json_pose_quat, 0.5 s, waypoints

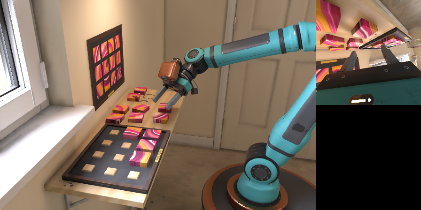R 490 -7 916, 63 48 -61, -61 79 0, 72. Camera 495 991 1372, 1 -91 -42, -100 -1 0
{"arm": {"position": [0.490, -0.007, 0.916], "rotation": [0.418, -0.290, 0.849, 0.141], "gripper": 0.072}}

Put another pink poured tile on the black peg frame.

{"arm": {"position": [0.492, -0.009, 0.907], "rotation": [0.373, -0.467, 0.769, 0.225]}}
